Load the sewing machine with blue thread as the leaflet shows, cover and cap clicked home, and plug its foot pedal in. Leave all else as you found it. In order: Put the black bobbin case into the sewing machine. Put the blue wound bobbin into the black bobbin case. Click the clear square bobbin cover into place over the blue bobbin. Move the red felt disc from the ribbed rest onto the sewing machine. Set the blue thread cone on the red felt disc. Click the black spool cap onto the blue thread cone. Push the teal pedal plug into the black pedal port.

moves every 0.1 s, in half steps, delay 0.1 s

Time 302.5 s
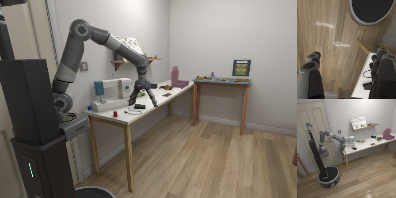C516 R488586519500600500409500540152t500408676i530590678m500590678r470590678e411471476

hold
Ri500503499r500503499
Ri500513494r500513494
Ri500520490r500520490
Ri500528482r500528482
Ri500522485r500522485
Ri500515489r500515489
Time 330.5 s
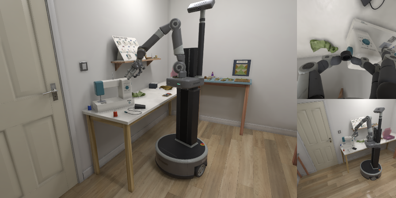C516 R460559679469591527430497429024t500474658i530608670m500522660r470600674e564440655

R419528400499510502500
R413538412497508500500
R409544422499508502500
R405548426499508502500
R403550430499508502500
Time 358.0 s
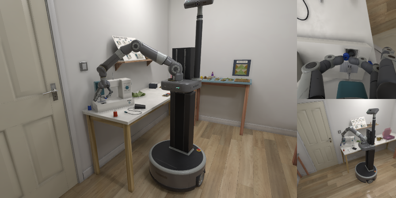C516 R391603633501600500418500443012t500480658i530610669m500516660r470600674e476485617

R472496502
R486500499499502502500
hold
hold
R500498500
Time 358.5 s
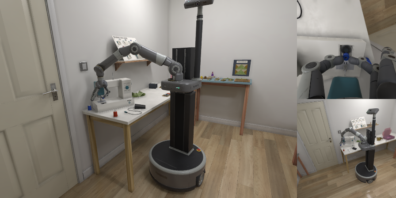C516 R385602632500600500415500447012t500480658i530610669m500516660r470600674e473490617

hold
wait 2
R499498504
R499498502
R500500500
hold
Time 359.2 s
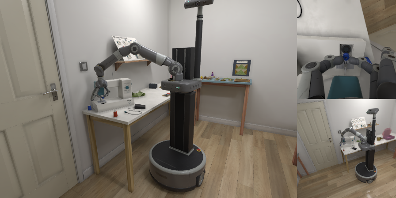C516 R385602633500600500415500447012t500480658i530610669m500516660r470600674e473490617

hold
R499514502
R499532502
R500546503
R499550504
R498542503
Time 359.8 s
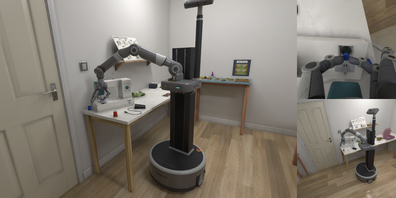C516 R385608633500600500415500447012t500480658i530610669m500516660r470600674e471494617

R500532500
R501522498
R503516500
R500508500
hold
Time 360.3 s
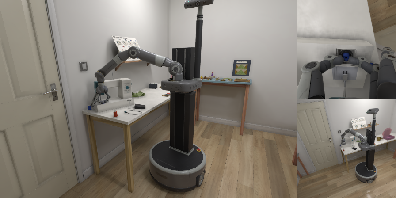C516 R384616633500600500415500447012t500480658i530610669m500516660r470600674e469498618

hold
hold
Rt500503498m500497499
Rt500501500i500501500m500499500
Rt500499500m500501500
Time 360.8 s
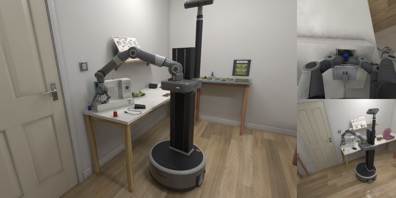C516 R384617633500600500415500447012t500481658i530610669m500516660r470600674e469498618

Rt500497500m500502500
Rt500496500i500500501m500503500
Ri500498502m500503500
Ri500499501
Rt500498501m500502500
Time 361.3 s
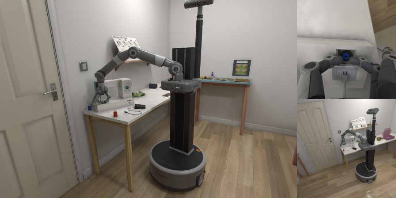C516 R384617633500600500415500447016t500478658i530610669m500518660r470600674e469498618

R500500503500502500500t500498501i500501499m500502500
hold
R502498501
R500498500t500498501m500499500
Rm500499500
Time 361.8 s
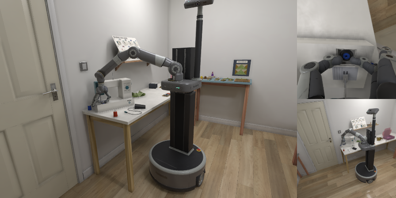C516 R384616634500600500415500448019t500477658i530606671m500520660r470600674e469498618

hold
Rt500499501
hold
hold
R501502498
R502502497
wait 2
Rt500500501
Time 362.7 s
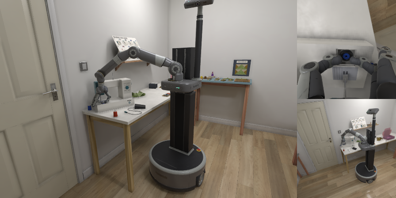C516 R384616633500600500415500448019t500476658i530605672m500519660r470600674e469498618

hold
R500492500
R503478500
R519458501500498500500t500501499i500508495m500501500r500507496
R546444504t500502499i500514490r500515491
R573442508500496500500i500512492r500516490
R598448512i500507495r500516489
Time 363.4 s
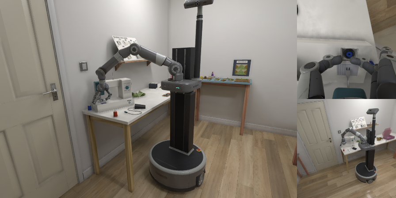C516 R389608634500600500415500447019t500477659i530610669m500519660r470606671e473489617

R615456514501496498500i500506495r500511491
R623462517501494498500i500508493r500508494
R624472523500492497500r500503497
R624480530500492497500r500504496
R622486539500494497500r500502498
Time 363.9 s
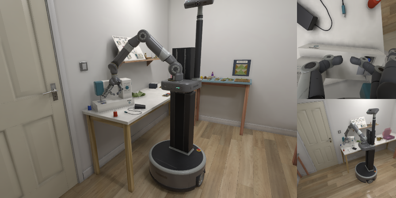C516 R420597637499600500418499442019t500478658i530623659m500520660r470622659e494464619

R622492544500492497500
R618498551500492497500
R615504559500492497500
R611510565501492498500
R607516570501492498500
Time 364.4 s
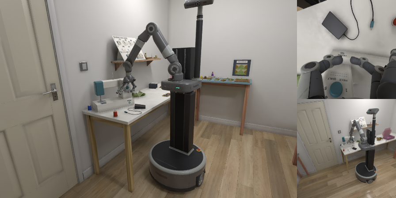C516 R453595650499600500423499436019t500478658i530624657m500520660r470624657e513451624

R600520577
R591524586500496497500
R581530593501500498500
R566534600501504498500
R545536602501508498500
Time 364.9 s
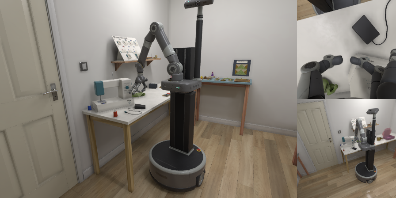C516 R479601672499600500426499433019t500478658i530624657m500520660r470624657e520450636

R519534600501514498500
R501530587501518498500
R493524571503516500500
R491518553502512501500
R491512536502510501500
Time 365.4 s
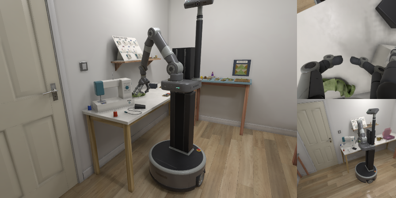C516 R485610697500600500418500442019t500478658i530624657m500520660r470624657e515458652

R495506521
hold
R500500500
R500500500500500500500
R498500499
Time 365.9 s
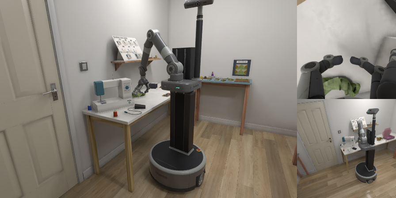C516 R484612702500600500416500446019t500478658i530624657m500520660r470624657e513461655

hold
B500500497
B501500490
B502500481
B502500471
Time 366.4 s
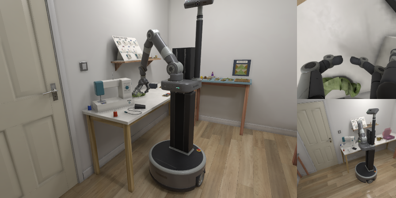C516 R484612703500600500415500447019t500478658i530624657m500520660r470624657e514461655

R502500501 B503500461
B504500452
B504500444
B505500437
B505500432
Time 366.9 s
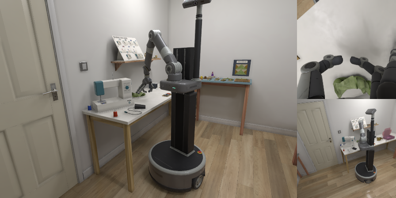C516 R497612714500600500408500461019t500478658i530624657m500520660r470624657e518461662

B506500427
R502500501500502500500 B506500424
B506500421
B506499421
B506499421
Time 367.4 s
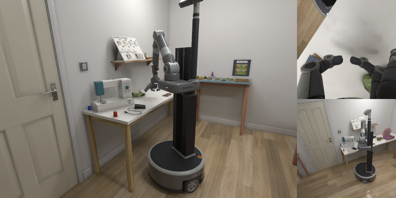C516 R522612728500600500401500489019t500478658i530624657m500520660r470624657e528461673

B506500423
B506500426
B506500430
R498500499 B505500436
B504500443
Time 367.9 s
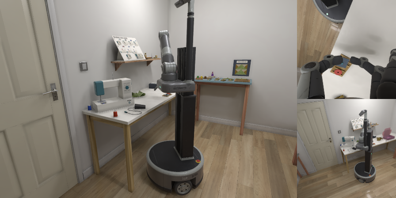C516 R552612735500600500402500518019t500478658i530624657m500520660r470624657e541461680

B504500451
B504500459
B503500468
B502500478
R498500499500498500500 B501500488
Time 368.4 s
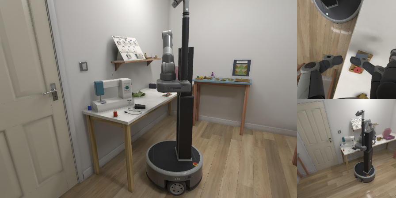C516 R570612734500600500406500535019t500478658i530624657m500520660r470624657e550461682

hold
hold
R500498500
hold
R500500500
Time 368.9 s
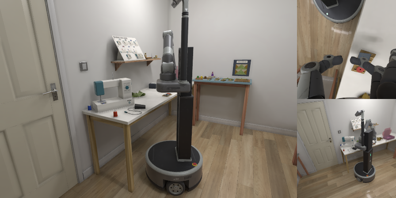C516 R572612734500600500407500536019t500478658i530624657m500520660r470624657e551461682

hold
hold
hold
R489500512
R474502526
R458504541500498500500
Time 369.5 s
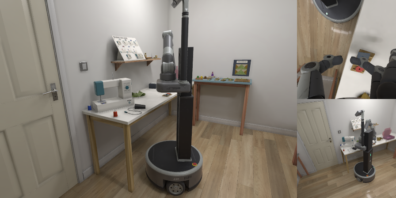C516 R570612736500600500407500536019t500478658i530624657m500520660r470624657e551461683

R448504551500496500500
R450504552
R454504546
R468504534502498501500
R479502522
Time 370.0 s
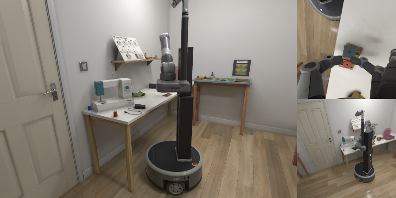C516 R558613748500600500406500535019t500478658i530624657m500520660r470624657e544466689

R490500510
R496500502500500500500
R500500500
hold
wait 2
R500512503500506500500
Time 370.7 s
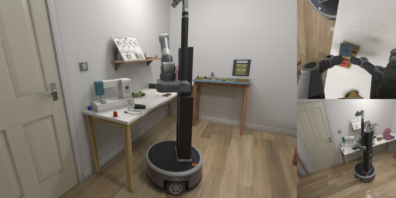C516 R556613751500600500406500534019t500478658i530624657m500520660r470624657e542468690

R501528506500510500500
R501544508500514500500
R503552507500514500500
R502550504501510498500
R500540503503506500500
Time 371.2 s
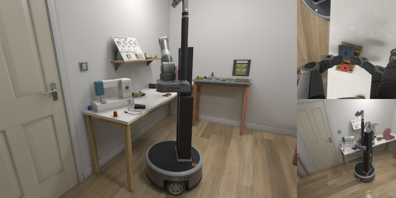C516 R556624752500600499410500544019t500478658i530624657m500520660r470624657e542474695

R500528503
R500520500
R500510500
hold
hold
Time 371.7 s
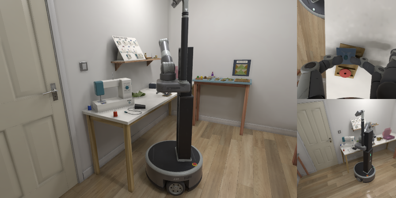C516 R556630753500600501411500545019t500478658i530624657m500520660r470624657e542478699

R500500500t500504500m500496500
R500500500499500502500t500505500m500495500
Rm500495500
Rt500504500m500495500
Rt500504500m500495500
Rm500495500
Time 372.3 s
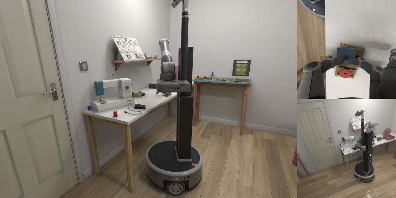C516 R556630753499600500411499545008t500483658i530624657m500514660r470624657e543478699

Rt500499500m500498500
Rt500502498i500498501m500496497r500498501
Rt500502497i500494505m500495496r500494505
Rt500504498i500493506m500494497r500493506
Rm500495498r500495504
Ri500493505r500494505
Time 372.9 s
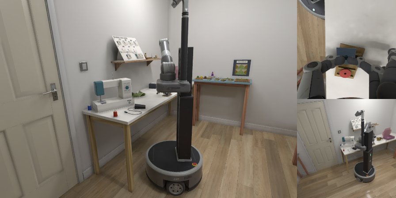C516 R556630753499600500411499545005t500484658i530619662m500512660r470619662e543478699

Rt500504498i500494504m500494498r500493505
Ri500494504m500494497r500493505
R500498500i500495504r500494504
R497484498t500505497i500495503m500493496r500495503
R493468493500496500500i500495503m500492496r500495503
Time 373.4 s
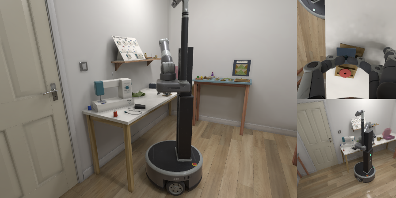C516 R556629753499600500411499545004t500484658i530611668m500512660r470610668e543478699

R478448482500484500500t500506497i500496503r500495503
R460436466498472499500i500495503m500491495r500495503
R440430449498458499500i500494503m500490495r500495503
R425430436500448500500t500507496i500496502m500489494r500494503
R420432430500444500500t500508496i500495502m500488494r500494503
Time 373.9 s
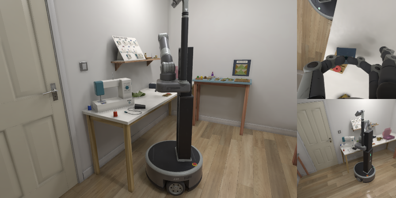C516 R547615746500600500403500526004t500484658i530603672m500512660r470604672e540466688

R417434427498444499500i500495503r500494503
R417436427498444499500
R417436427497446500500i500496502m500488493r500497502
R416438425497450500500
R415440423499452502500
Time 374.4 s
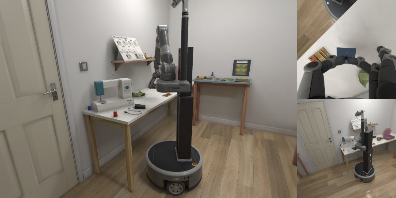C516 R523595724500600501405500469004t500484659i530596676m500512661r470596676e535450665

R413444422499454502500
R414446421497456500500
R414452418498462499500
R413456415498466499500
R415460413497470500500
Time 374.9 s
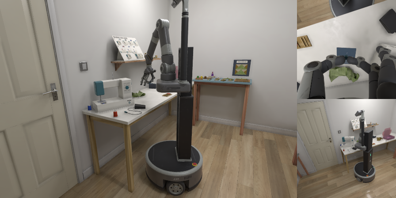C516 R499581702500600501425501434004t500484659i530595676m500512661r470596676e534442643

R413464412497476500500
R410470413499482502500
R408478412499488502500
R410486410
R408492412496502502500
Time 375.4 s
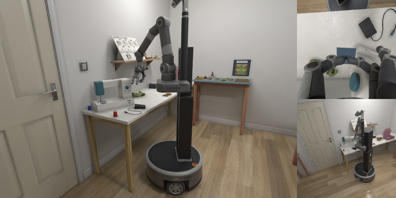C516 R475572678501600501439501421004t500484659i530595676m500512661r470596676e534440631

R406498412496506502500
R401502416499508502500
R397508421499510502500
R394512425499512502500
R392516431499514502500
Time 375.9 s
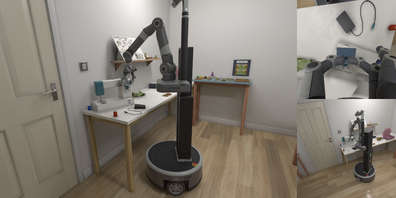C516 R448573655501600501433501425004t500484659i530595676m500512661r470596676e525442634

R388520436499514502500
R385522444498514503500
R384524453498516503500
R381526463499516502500
R381528470499516502500
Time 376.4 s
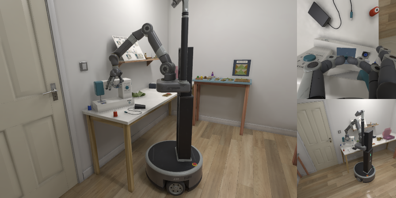C516 R417578640501600500424501436004t500484659i530595676m500512661r470596676e500451641

R389528476500514503500
R401526483500512503500e426560503
R418520487500510503500
R434516492500508503500
R453512493500506503500
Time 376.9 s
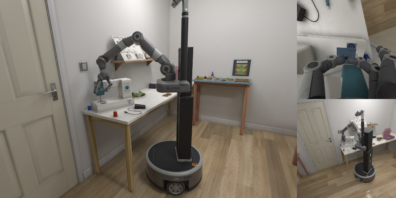C516 R390585634501600500416501445004t500484659i530595676m500512661r470596676e478468642

R469508495500504503500
R484504498
hold
hold
hold
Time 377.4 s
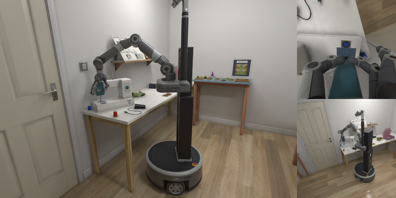C516 R384587633500600500415500447004t500484659i530595676m500512661r470596676e472473640

R499514502
R499528502
R500544500
R500552500
R500556500
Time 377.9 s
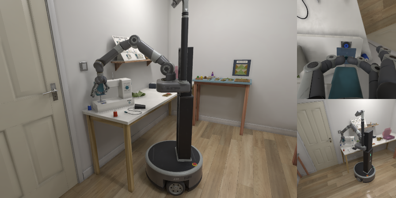C516 R384594633500600500415500447004t500484659i530595676m500512661r470596676e470475641

R499558502
R499556502
R500552500
R500540500
R500530500
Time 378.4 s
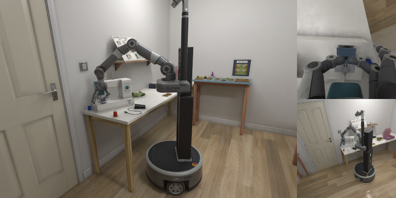C516 R384609634500600500415500447004t500484659i530595676m500512661r470596676e465483642

R502522501
R500516500
R500510500
R500508500
R500508500
